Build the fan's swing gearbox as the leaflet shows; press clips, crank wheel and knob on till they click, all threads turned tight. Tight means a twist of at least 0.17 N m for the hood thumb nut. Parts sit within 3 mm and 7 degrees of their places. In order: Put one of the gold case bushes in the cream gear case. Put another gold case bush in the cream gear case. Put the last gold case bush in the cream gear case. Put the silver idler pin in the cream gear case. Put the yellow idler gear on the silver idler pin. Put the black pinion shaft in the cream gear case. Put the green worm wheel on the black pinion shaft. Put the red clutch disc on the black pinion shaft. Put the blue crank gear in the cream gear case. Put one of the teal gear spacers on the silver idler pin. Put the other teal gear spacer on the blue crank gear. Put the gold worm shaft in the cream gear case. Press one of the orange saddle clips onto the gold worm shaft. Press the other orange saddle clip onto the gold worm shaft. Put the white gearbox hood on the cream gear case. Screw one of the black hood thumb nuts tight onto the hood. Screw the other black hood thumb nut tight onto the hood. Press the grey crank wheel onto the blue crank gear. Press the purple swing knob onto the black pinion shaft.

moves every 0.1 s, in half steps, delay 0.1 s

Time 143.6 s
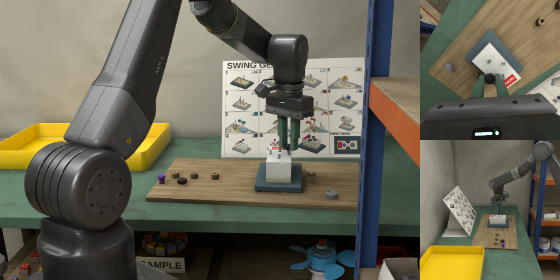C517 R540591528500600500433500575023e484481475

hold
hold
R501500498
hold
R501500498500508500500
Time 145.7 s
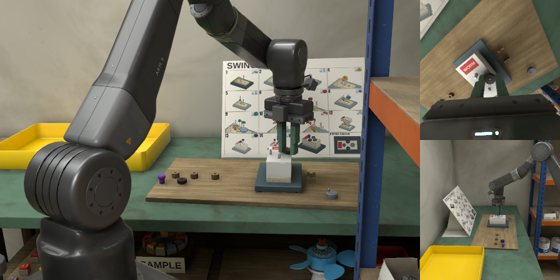C517 R540593527500600500557500418023e484481475

R501500498500622500500
R501500498500622500500
R501500498500622500500
R501500498500622500500
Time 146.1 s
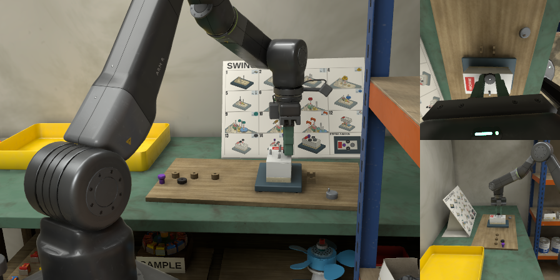C517 R540593527500600500471500404023e485481475

R501500498502622501500
R501500498500622500500
R501500498500622500500
R501500498500622500510
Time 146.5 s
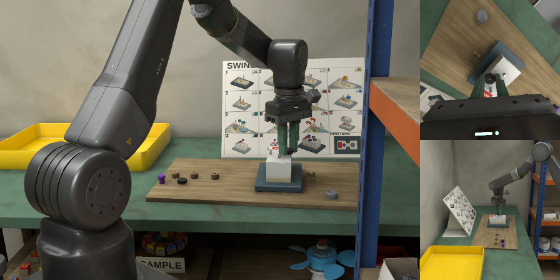C517 R540593528500600500407500463023e485481475

R501500498500622500507
R501500498500604500500
R501500498500522500500
R501498498500432500500
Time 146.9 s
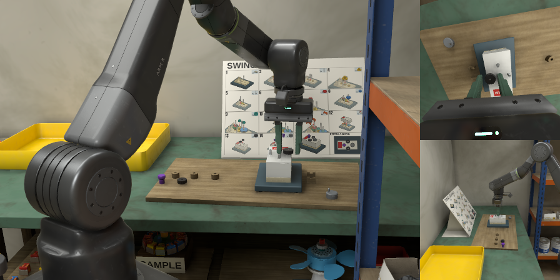C517 R541593527499600500402499522030e485482475

R499498498501388498500
R499498498501380498500
R498498499500380500500
R498498499500380500500
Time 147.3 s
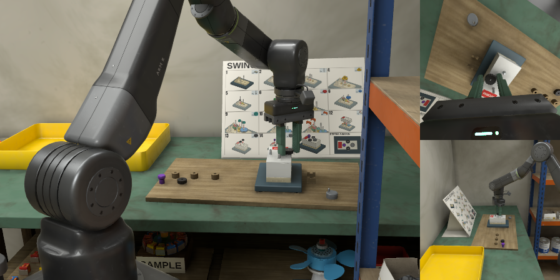C517 R541593527500600500420500440030e485481475

R499498498500380500500
R499498498500378500500
R499498498500378500500
R498500499500380500500
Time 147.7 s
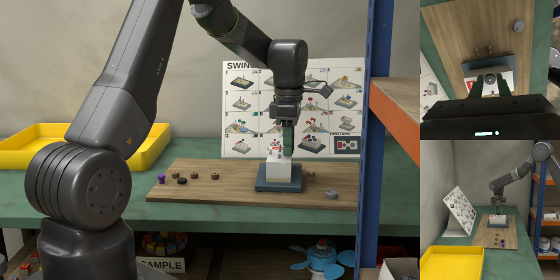C517 R540593527500600500497500400030e485481475

R498498499500380500500
R501498498500380500500
R501498498500380500500
R499500498500380500500
